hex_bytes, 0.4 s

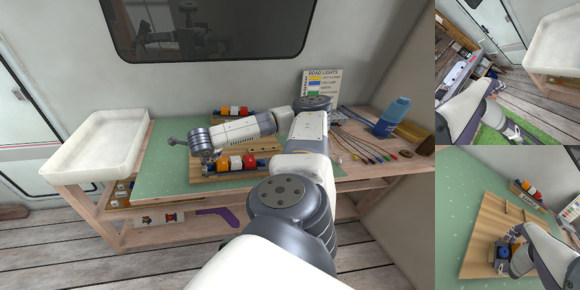R -40 492 488, 0 100 0, 24 0 97, 54, tips 14 12 125, 25 81 125, 5 81 126, -10 41 59, -22 41 53. L -493 295 210, 0 100 0, 86 0 -52, 96, tips 15 12 123, 21 -106 124, 4 -106 125, -13 -107 122, -28 -104 102. Base. Head -59 39. Camera 553, 0 63 78, 100 0 0

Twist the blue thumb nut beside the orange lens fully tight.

7EC7D65AB7FF80479C60280080C8028008008008008008008017FC8258007F7825800800800800800800000800800800800800800800800800800800800800800800800800800800800
